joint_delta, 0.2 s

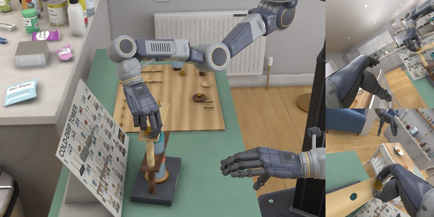R joints 23 81 24 26 12 -104 -85, 632 -379 271, -1 -2 -100, 49 87 -3, 34, tips 15 22 124, 24 72 125, 7 72 125, -10 40 66, -21 40 59. L joints 5 63 -36 39 107 -47 -67, 712 -67 289, 26 -68 -69, -43 56 -71, 96, tips 15 12 123, 21 -106 124, 4 -106 125, -13 -107 122, -28 -104 102. Torso joints 622. Base. Camera 1501 203 1013, -72 -44 -54, -50 86 -3

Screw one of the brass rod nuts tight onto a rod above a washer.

R500500500500500501503492t500504500i500495500m500495500r500500500l500500500 B500500500
